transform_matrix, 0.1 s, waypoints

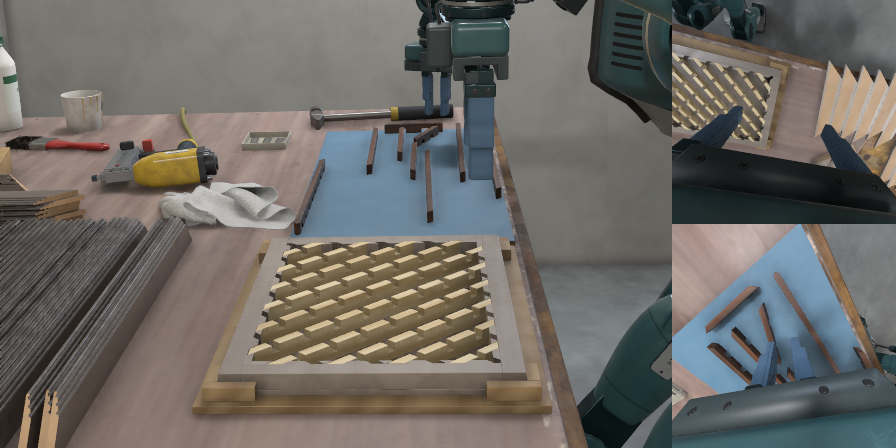R 348 -666 74, 0 0 -100, -92 38 0, 20. L 328 420 266, 0 -1 -100, 1 100 -1, 110. Base. Camera 379 1418 516, 8 -95 -30, -100 -7 -4
right matrix: -0.381 -0.925 0.004 0.348 -0.925 0.381 -0.003 -0.666 0.001 -0.005 -1.000 0.074; gripper: 0.020
left matrix: -1.000 0.008 0.003 0.328 0.008 1.000 -0.008 0.420 -0.003 -0.008 -1.000 0.266; gripper: 0.110
base: 0.000 0.000 0.000

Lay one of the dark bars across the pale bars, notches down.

right matrix: -0.380 -0.925 0.004 0.369 -0.925 0.380 -0.003 -0.675 0.001 -0.005 -1.000 0.044
left matrix: -1.000 -0.001 0.001 0.328 -0.001 1.000 0.000 0.419 -0.001 0.000 -1.000 0.265
